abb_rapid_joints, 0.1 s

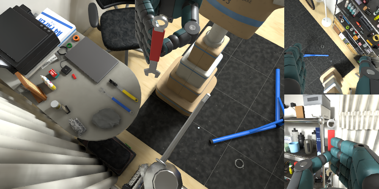R joints 80 11 89 12 -73 103, 746 -22 1023, 95 32 2, 32 -95 0, 0, tips 0 -12 178, 43 8 183, 14 8 183, -14 8 183, -43 8 183. L joints 28 127 87 -72 102 -37, 368 603 887, 29 30 -91, 80 -60 6, 156, tips 0 97 180, 43 -93 183, 14 -93 183, -14 -93 183, -43 -93 183. Torso joints 734. Camera 948 82 1350, -28 -19 -94, -60 80 2
T_ROB_R: MoveAbsJ [79.8,10.8,89.2,11.6,-72.9,103.2], vmax, fine, tool0;
T_ROB_R: g_MoveTo 0.0;
T_ROB_R: Set_thumb [0.0,-11.6,177.8];
T_ROB_R: Set_index [42.7,7.9,182.9];
T_ROB_R: Set_middle [14.2,8.0,182.9];
T_ROB_R: Set_ring [-14.2,8.0,182.9];
T_ROB_R: Set_little [-42.7,7.9,182.8];
T_ROB_L: MoveAbsJ [27.9,126.6,87.3,-72.1,101.8,-36.7], vmax, fine, tool0;
T_ROB_L: g_MoveTo 156.4;
T_ROB_L: Set_thumb [0.0,96.6,180.2];
T_ROB_L: Set_index [42.7,-93.4,183.4];
T_ROB_L: Set_middle [14.2,-93.4,183.4];
T_ROB_L: Set_ring [-14.2,-93.4,183.4];
T_ROB_L: Set_little [-42.7,-93.4,183.4];
Set_torso [734.4];

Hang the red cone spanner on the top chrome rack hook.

T_ROB_R: MoveAbsJ [84.9,11.1,82.6,11.6,-70.1,103.4], vmax, fine, tool0;
T_ROB_R: Set_thumb [0.0,19.2,157.9];
T_ROB_R: Set_index [42.7,-7.2,175.7];
T_ROB_R: Set_middle [14.2,-7.2,175.7];
T_ROB_R: Set_ring [-14.2,-7.2,175.7];
T_ROB_R: Set_little [-42.7,-7.3,175.7];
T_ROB_L: MoveAbsJ [27.8,126.7,87.2,-72.0,101.8,-36.7], vmax, fine, tool0;
